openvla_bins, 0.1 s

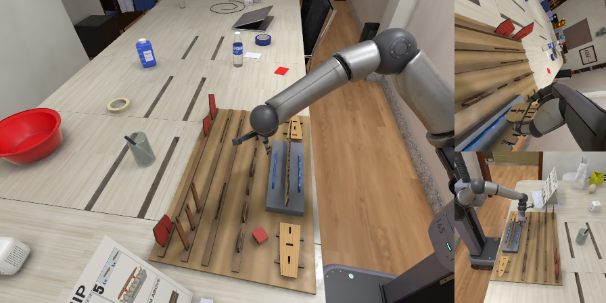R 127 -30 773, 30 65 70, -2 -72 69, 26, tips 13 12 105, 13 64 106, 5 38 53, -9 36 47. Base. Camera 711, -5 -69 -73

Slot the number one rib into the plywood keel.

131 134 121 127 114 114 35 128 128 128 128 128 128 128 128 127 128 128 128 128 128 128
